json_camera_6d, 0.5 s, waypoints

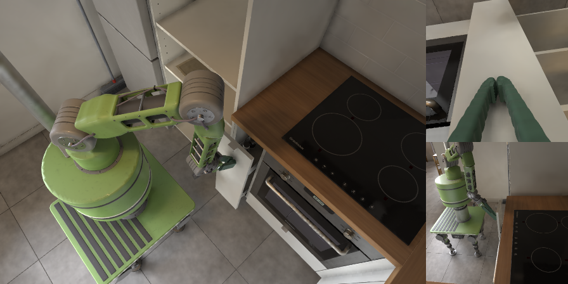R 81 94 1315, 41 6 91, -67 -65 34, 0. Camera 1947, 1 -48 -88
{"arm": {"position": [0.081, 0.094, 1.315], "rotation": [-0.614, 0.755, 0.230, -0.674, -0.653, 0.344], "gripper": 0.000}}

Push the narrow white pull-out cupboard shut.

{"arm": {"position": [0.141, 0.047, 1.341], "rotation": [-0.610, 0.757, 0.236, -0.675, -0.652, 0.345], "gripper": 0.000}}
